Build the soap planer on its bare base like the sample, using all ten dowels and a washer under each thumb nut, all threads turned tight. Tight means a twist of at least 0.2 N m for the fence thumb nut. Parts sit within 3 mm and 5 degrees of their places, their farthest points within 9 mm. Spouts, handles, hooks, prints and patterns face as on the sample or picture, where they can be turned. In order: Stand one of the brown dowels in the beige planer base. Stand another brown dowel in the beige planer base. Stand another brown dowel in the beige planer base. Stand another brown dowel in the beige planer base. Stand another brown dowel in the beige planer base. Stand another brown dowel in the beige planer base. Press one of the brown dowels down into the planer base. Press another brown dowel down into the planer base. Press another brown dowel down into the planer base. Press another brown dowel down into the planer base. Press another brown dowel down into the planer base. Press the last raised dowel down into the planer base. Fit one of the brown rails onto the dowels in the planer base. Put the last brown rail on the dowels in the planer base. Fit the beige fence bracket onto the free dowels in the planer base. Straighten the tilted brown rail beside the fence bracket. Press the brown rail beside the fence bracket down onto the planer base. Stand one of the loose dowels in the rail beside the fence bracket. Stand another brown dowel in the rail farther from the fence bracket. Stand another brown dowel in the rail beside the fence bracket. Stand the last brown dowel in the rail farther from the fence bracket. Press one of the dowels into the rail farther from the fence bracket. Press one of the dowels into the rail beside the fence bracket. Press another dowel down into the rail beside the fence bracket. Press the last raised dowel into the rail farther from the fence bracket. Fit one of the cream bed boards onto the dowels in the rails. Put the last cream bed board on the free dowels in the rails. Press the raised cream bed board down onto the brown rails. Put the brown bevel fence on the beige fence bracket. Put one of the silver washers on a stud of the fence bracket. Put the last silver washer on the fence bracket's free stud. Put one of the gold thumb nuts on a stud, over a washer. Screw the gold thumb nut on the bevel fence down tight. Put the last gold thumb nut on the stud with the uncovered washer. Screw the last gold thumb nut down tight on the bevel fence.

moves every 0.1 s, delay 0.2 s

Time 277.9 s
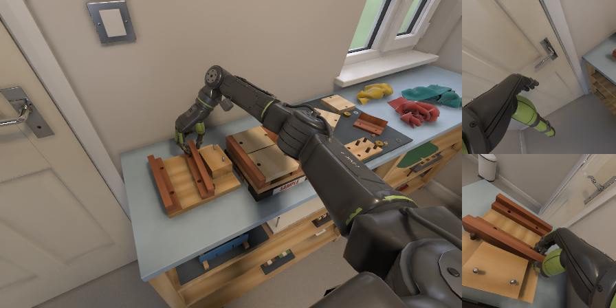C543 R470611376500600492408497460014t514531624i525560625m506561625r490543556l478542551e539567336 L376547294501600501545500411096t515512623i521394624m504394625r487393622l472396602e372539208

hold
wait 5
R501504499t503520493i497489496
R501506499
hold
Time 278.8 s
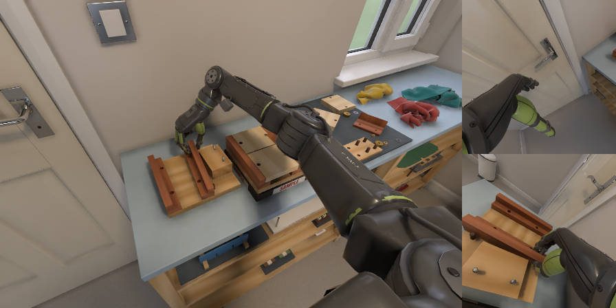C543 R470611376500600492408497460014t515531624i525560625m506560625r490543556l478542551e538567336 L376547294501600500545500411096t515512623i521394624m504394625r487393622l472396602e372539209

hold
hold
R502502499
R502500499
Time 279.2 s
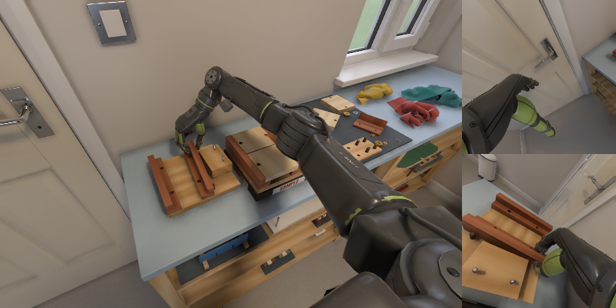C543 R470612376500600492408497460014t515532624i524560625m506561625r490543556l478542551e538567336 L376547294501600501545500411096t515512623i521394624m504394625r487393622l472396602e372539209

R502499499
hold
hold
R501500499t501510497i499494498m500497499
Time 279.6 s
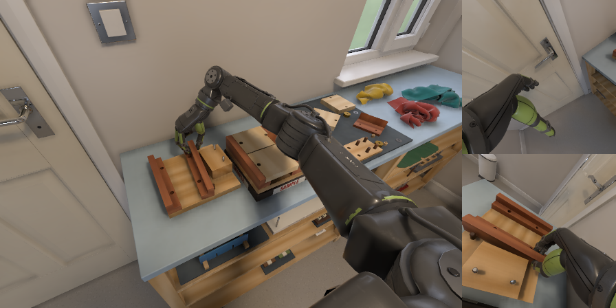C543 R470611376500600492408497460014t515532624i524560625m506561625r490543556l478542551e539567336 L376547294501600500545500411096t515512623i521394624m504394625r487393622l472396602e372539209

Rt501500500i500499500m500499500
Rt500498500i500502500m500502500
Rt500496500i500504500m500505500
Rt500494500i500509500m500508500r500499502l500499501
Rt500494500r500496503l501497503
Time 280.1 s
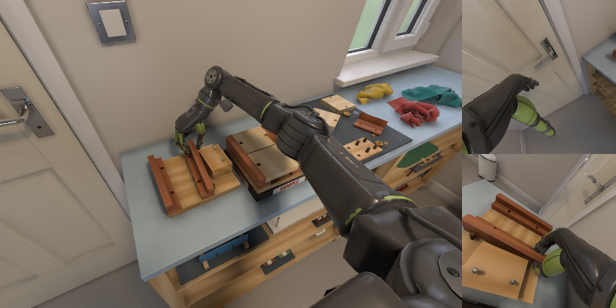C543 R470611376500600492408497460018t515529624i524562626m506562625r490543556l478542551e539567336 L376547294501600501545500411096t515512623i521394624m504394625r487393622l472396602e372539209

Rt500497500i500504500r500498506l500499504
Rr500499504l500499503
Rr500500503l500501504
Rr500500502l501499504
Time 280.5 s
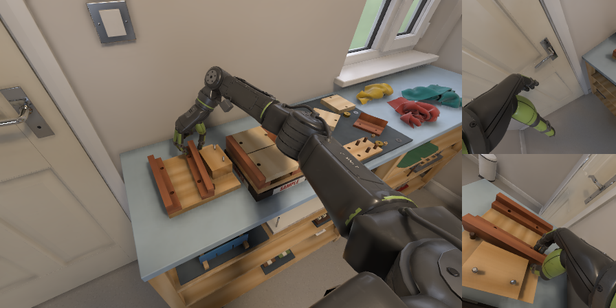C543 R470612375500600492408497460031t515524624i524569626m506569625r490540560l478540554e539567336 L376547294501600500545500411096t515512623i521394624m504394625r487393622l472396602e372539208

Rr500500502l501499504
Rr500500502
Rr500500502
R502494499r500500502
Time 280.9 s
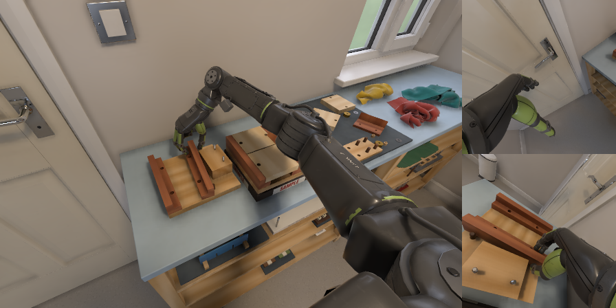C543 R470612376500600492408497460031t515524624i524569626m506569625r490540563l479539559e539567336 L376547294501600500545500411096t515512623i521394624m504394625r487393622l472396602e372539208

R502487499r500500502
R503479496
R505475491501500501500
R509477481502500501500e529497502
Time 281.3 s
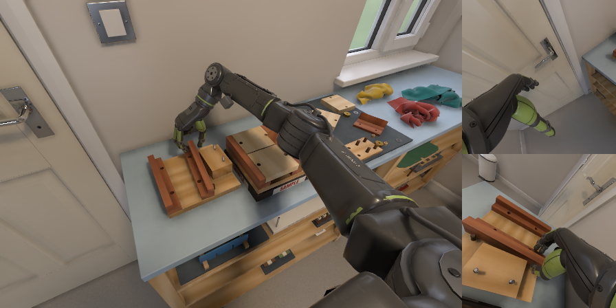C543 R470607375500600492408497460031t515524624i524569626m506569625r490540566l479539560e540565336 L376547294501600500545500411096t515512623i521394624m504394625r487393622l472396602e372539208

R514484469503500502500e543503500
R519490461504500502500e549508496
R521495456504500502500e548508493
R520498456504500502500
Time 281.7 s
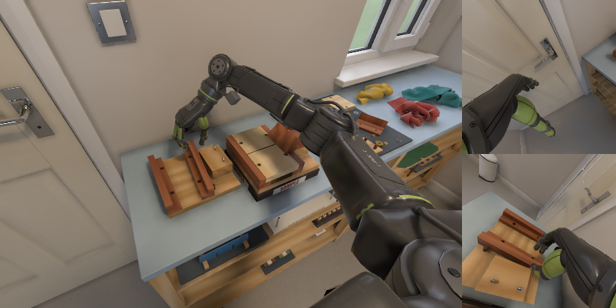C543 R475600364498600497408497460031t515524624i524569626m506569625r490540566l479539560e557566336 L376547294501600500545500411096t515512623i521394624m504394625r487393622l472396602e372539208

R518503459503500502500
R515505466502500502500
R511509476502499501500
R506510486
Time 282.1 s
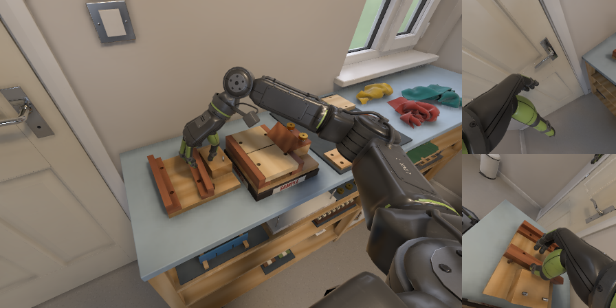C543 R483600347495600503408497460031t515524624i524569626m506569625r490540566l479539560e574569332 L376547294501600500545500411096t515512623i521394624m504394625r487393622l472396602e372539209

R503509494
R501506498
hold
hold
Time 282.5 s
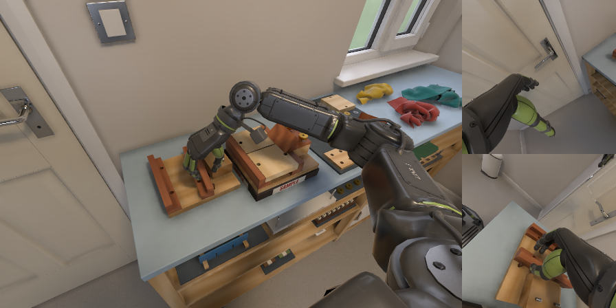C543 R484604344495600504409497459031t515524624i524569626m506569625r490540566l479539560e577570330 L376547294501600500545500411096t515512623i521394624m504394625r487393622l472396602e372539209

hold
hold
R501499500
R500499500
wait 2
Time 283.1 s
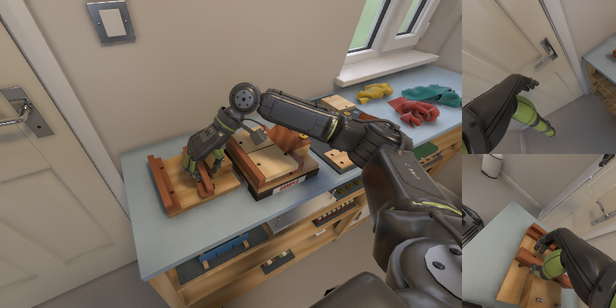C543 R484604344495600504409497459031t515524624i524569626m506569625r490540566l479539560e576571330 L376547294501600500545500411096t515512623i521394624m504394625r487393622l472396602e372539209

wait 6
R501501499
R501503499500501500500
R501507499
R500509499
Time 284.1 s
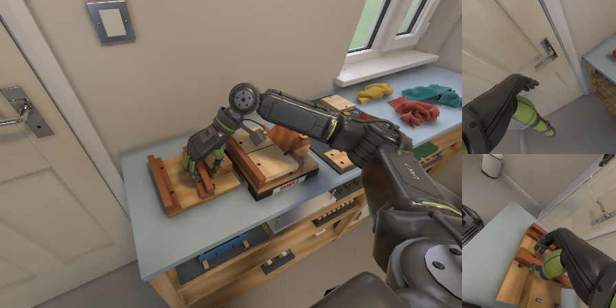C543 R484605344495600504409497460031t515524624i524569626m506569625r490540566l479539560e577571330 L376547294501600500545500411096t515512623i521394624m504394625r487393622l472396602e372539209

R500510500
R501510500
R501509499
R501508499
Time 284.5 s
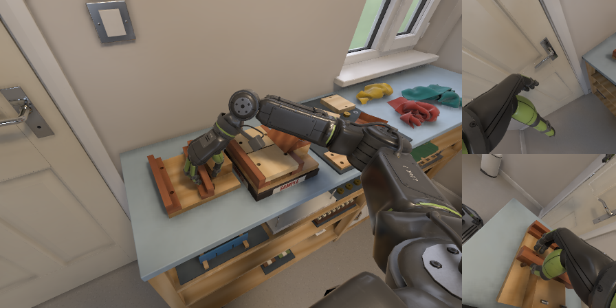C543 R484610344495600504409497460031t515524624i524569626m506569625r490540566l479539560e577573330 L376547294501600500545500411096t515512623i521394624m504394625r487393622l472396602e372539209

R500506500
R501504500
R501501499
hold
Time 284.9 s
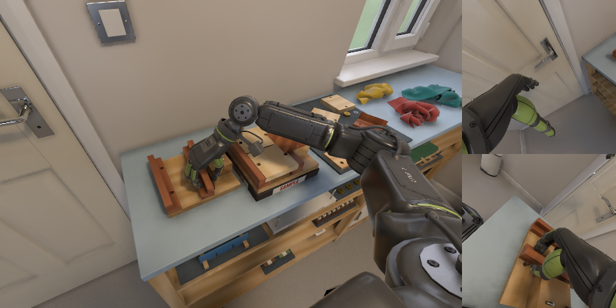C543 R484613344495600504408497460031t515524624i524569626m506569625r490540566l479539560e577574329 L376547294501600500545500411096t515512623i521394624m504394625r487393622l472396602e372539209

hold
Rt500505500i500494500m500495500
hold
Rt500505500i500494500m500495500
Rt500505500i500494500m500495500
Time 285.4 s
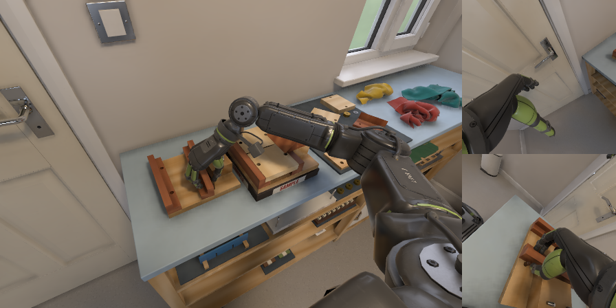C543 R484613343495600504408497460023t515527624i524565626m506566626r490540566l479539560e577574329 L376547294501600500545500411096t515512623i521394624m504394625r487393622l472396602e372539209

Ri500494500m500495500
Rt500504500i500499500m500495500
Rt501504499i499496499m500498499
Rt501513496i498492497m500495497r500501498l500501498
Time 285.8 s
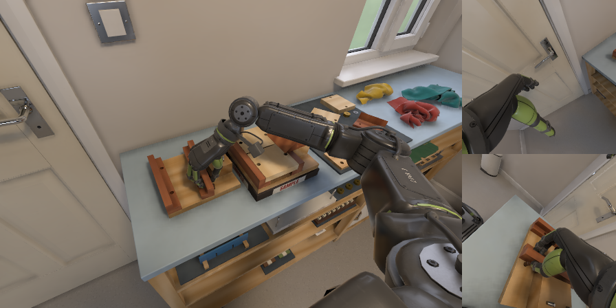C543 R484613344495600504408497460016t515530625i524561626m506561626r490540566l479539560e577574329 L376547294501600500545500411096t515512623i521394624m504394625r487393622l472396602e372539209

Rt502521492i498488496m500491495r500500497l501500497
Rt502523491i498487495m500490495r500500497l501500497
Ri498487495m500489495r500500497l501501497
Rt502522492r500500497l501500497
Rr500500497l500500498
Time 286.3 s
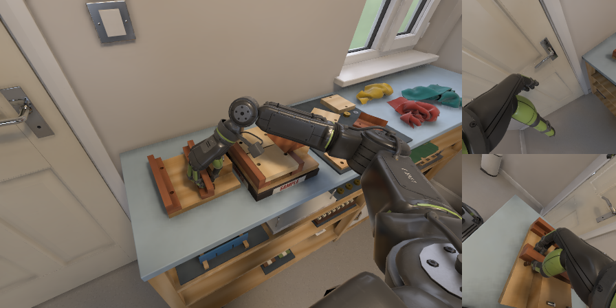C543 R484613343495600504408497460013t515532624i524560626m507561625r490540562l479539556e577574329 L376547294501600500545500411096t515512623i521394624m504394625r487393622l472396602e372539209

Rr500500497l500500498
hold
Rr500501497l500501498
R501497500499500500500
R500495501498500500500
